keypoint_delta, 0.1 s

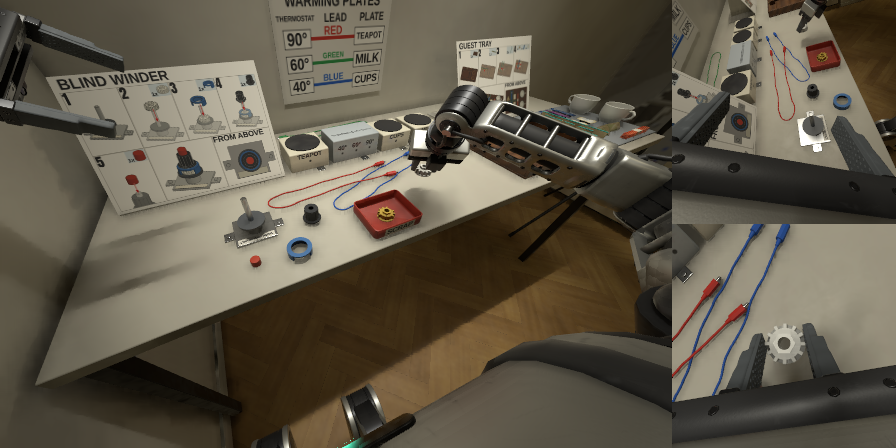R 225 304 503, 11 82 57, 98 -1 -18, 40. L -305 91 334, 78 48 41, 21 42 -88, 110. Camera 1233, 0 71 70, 100 0 0

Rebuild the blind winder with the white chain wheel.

R467480486493500494474500509 L500500500
